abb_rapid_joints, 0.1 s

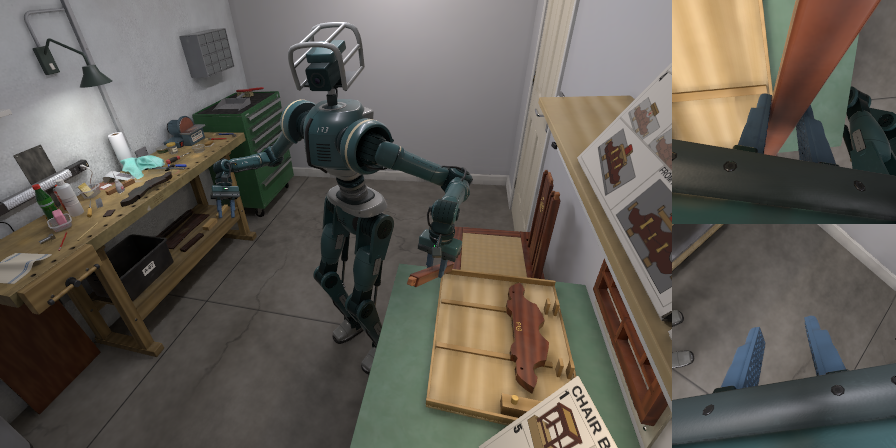R joints 9 48 -9 110 -104 72 -69, 451 -246 962, 34 56 -75, 93 -10 35, 41. L joints -58 36 74 114 -107 102 -9, 104 572 973, 5 -7 -100, 34 -94 8, 26. Torso joints 478. Base. Camera 780 1136 1713, -44 -72 -54, -81 58 -10
T_ROB_R: MoveAbsJ [9.3,48.4,-9.3,110.5,-103.9,71.9,-69.0], vmax, fine, tool0;
T_ROB_R: g_MoveTo 40.7;
T_ROB_L: MoveAbsJ [-58.4,35.5,73.7,113.9,-107.5,102.3,-8.6], vmax, fine, tool0;
T_ROB_L: g_MoveTo 25.7;
Set_torso [477.8];
Set_base [0.0,0.0,0.0];

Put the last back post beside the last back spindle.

T_ROB_R: MoveAbsJ [9.3,48.4,-9.3,110.5,-103.9,71.9,-69.1], vmax, fine, tool0;
T_ROB_L: MoveAbsJ [-58.7,28.7,78.1,121.8,-104.9,100.7,-14.2], vmax, fine, tool0;
T_ROB_L: g_MoveTo 0.4;
Set_base [-0.1,0.1,0.0];
